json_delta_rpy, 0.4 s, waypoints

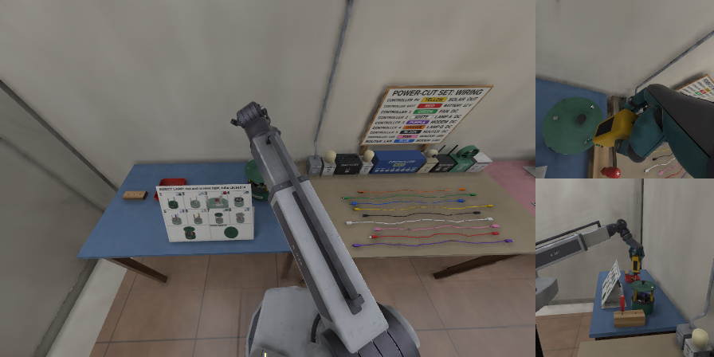R 601 358 391, -3 -3 -100, 97 -25 -2, 35, tips 7 19 121, 24 67 123, 8 70 123, -8 28 64, -17 31 56. Base. Camera 27 191 893, 62 17 -77, 27 -96 0

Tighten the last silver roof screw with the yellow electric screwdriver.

{"arm": {"position": {"x": -1.1, "y": 0.5, "z": -8.3}, "rotation": {"roll": 0.0, "pitch": 0.3, "yaw": 0.0}, "grip": 0.22, "thumb": {"thumb_x": 10.1, "thumb_y": 42.4, "thumb_z": -17.3}, "index": {"index_x": -3.1, "index_y": -19.6, "index_z": -6.0}, "middle": {"middle_x": -3.5, "middle_y": -23.5, "middle_z": -9.7}, "ring": {"ring_x": -0.4, "ring_y": 0.1, "ring_z": -0.5}, "little": {"little_x": 0.7, "little_y": 0.1, "little_z": 0.5}}, "base": {"forward": 0.0, "left": -0.1, "turn_left": 0.0}}
